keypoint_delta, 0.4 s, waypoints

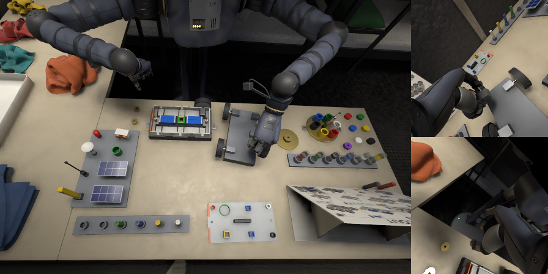R -227 611 559, 0 100 0, -1 0 100, 43, tips 15 18 124, 24 76 125, 7 76 125, -10 40 66, -21 39 59. L 212 613 301, 0 100 0, 31 0 95, 18, tips 15 -29 124, 24 -62 126, 7 -62 125, -10 -42 56, -22 -42 51. Base. Camera 744, 6 89 46, 100 -6 0

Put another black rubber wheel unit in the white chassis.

R499499500501501495501501504t500500500m500499500l500500500 L439456531505500480497500517t501490497i499506498m500506498r500500500l501501501 B500500500
